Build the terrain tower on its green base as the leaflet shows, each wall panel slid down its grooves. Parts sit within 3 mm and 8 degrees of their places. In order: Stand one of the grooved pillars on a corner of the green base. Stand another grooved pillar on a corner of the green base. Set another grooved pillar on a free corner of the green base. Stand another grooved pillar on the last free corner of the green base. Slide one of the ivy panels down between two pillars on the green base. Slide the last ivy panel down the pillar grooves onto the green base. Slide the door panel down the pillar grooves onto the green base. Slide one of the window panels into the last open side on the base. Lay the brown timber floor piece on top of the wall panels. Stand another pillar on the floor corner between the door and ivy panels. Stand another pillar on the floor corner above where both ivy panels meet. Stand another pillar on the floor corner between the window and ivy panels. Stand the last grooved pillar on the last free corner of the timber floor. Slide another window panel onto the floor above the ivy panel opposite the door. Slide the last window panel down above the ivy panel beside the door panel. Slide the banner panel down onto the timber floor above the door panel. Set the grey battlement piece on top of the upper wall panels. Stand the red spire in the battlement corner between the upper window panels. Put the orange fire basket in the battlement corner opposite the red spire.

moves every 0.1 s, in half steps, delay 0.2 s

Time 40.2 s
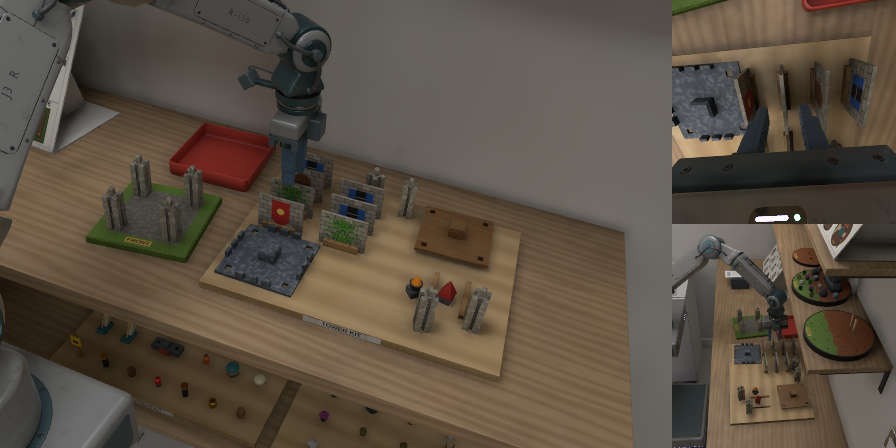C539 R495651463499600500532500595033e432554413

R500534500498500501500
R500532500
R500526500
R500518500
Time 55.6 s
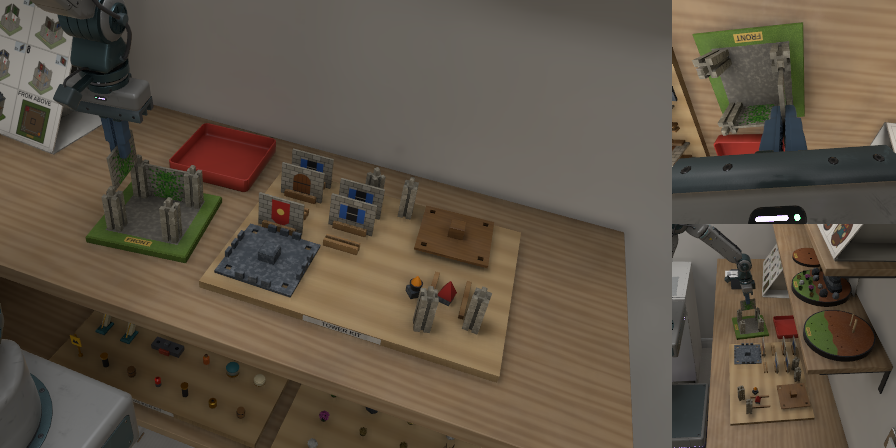C539 R426642455501600508402499519003e410529383

R500510500497500499500
R501510502496500500500
R501514504492500501500
R501520504490500502500
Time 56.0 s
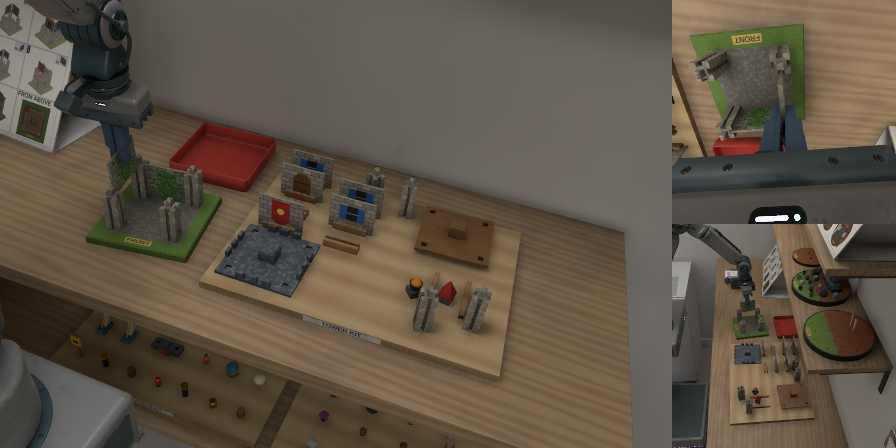C539 R426644455501600507402500519003e410530385

R501528504492500501500
R501534504494500502500
R501538502496500501500
R500540500
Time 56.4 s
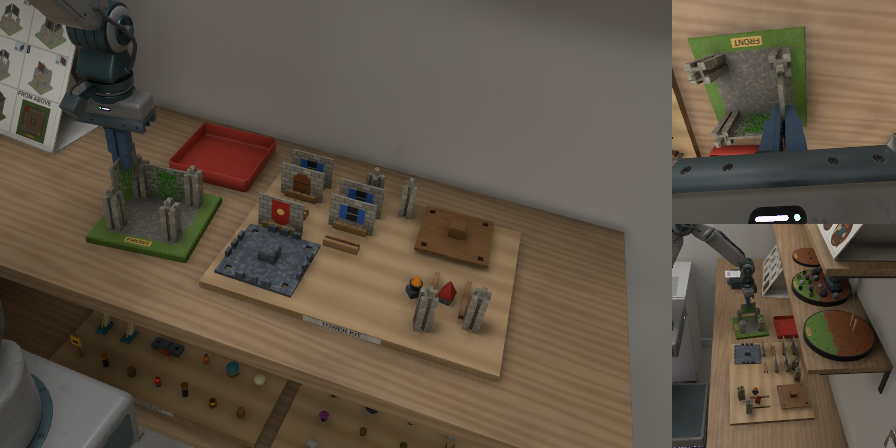C539 R426649456500600501402500519003e410533391

R499534498
R500528500
R502518499
R500510500
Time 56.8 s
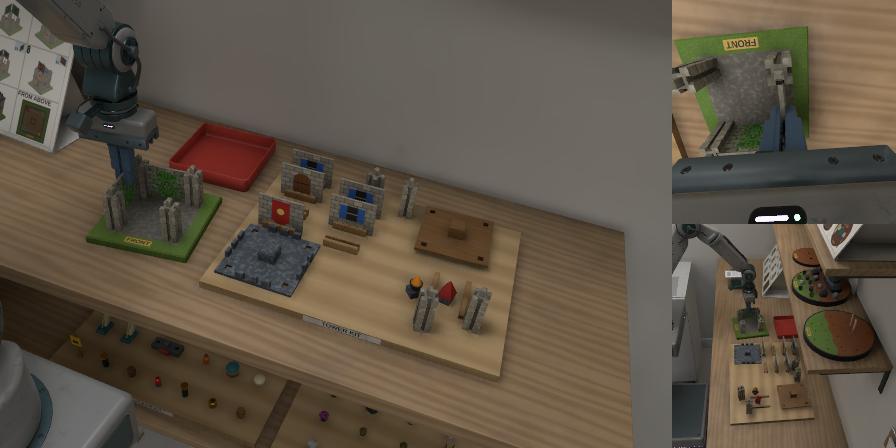C539 R426657456499600499402500519003e410536396

R500504500
hold
hold
R500500500500500500515
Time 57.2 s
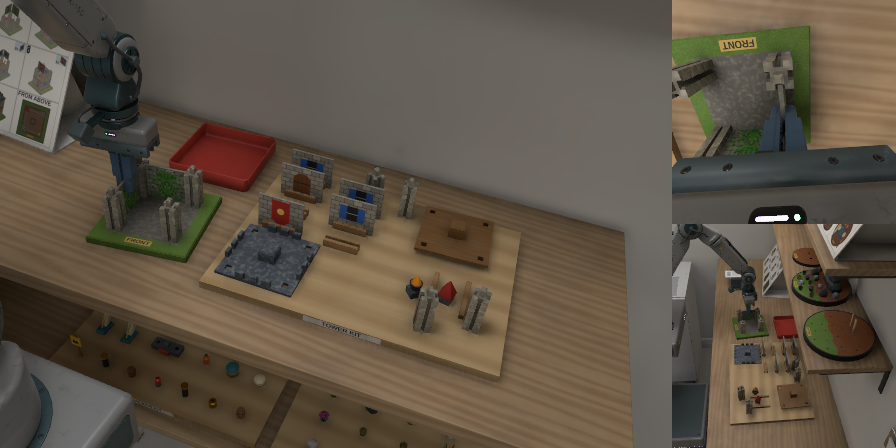C539 R426659456499600500402499519003e410537396

hold
hold
hold
hold
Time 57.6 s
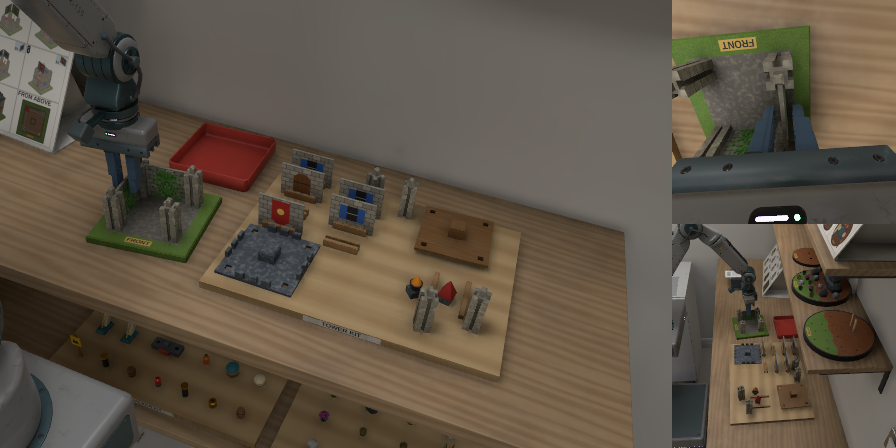C539 R426659456499600500402499519018e410537396

hold
R500486500
R503470501
R509448501500506500500
R519436503500512500500
R533444508500522500500
R547462511500532500500e503498497
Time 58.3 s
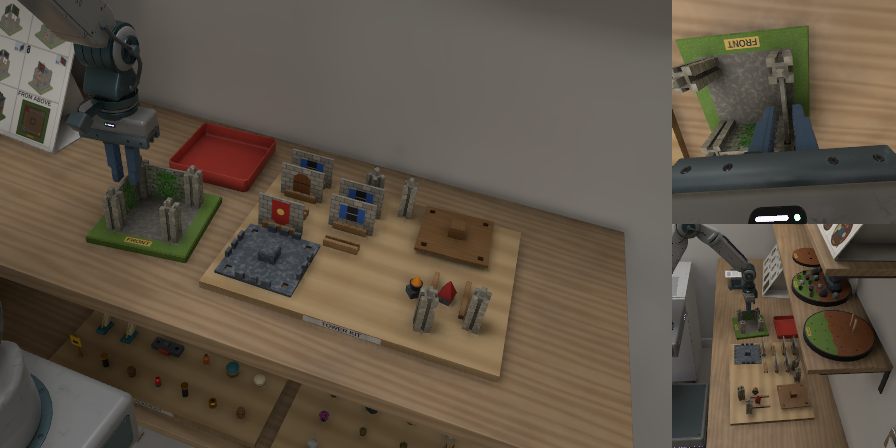C539 R427651456499600500402500522018e411534391

R555480515500536500500
R555488515500536500500
R555496513500538500500
R555500515500538500500
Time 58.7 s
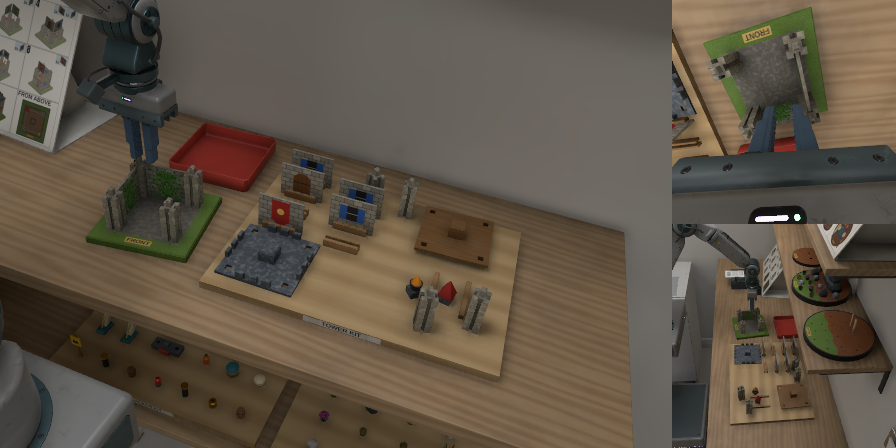C539 R437644459499600500410500543018e412534392

R555502515500538500500
R555502515500536500500
R556504512500536500500
R555506513500538500500
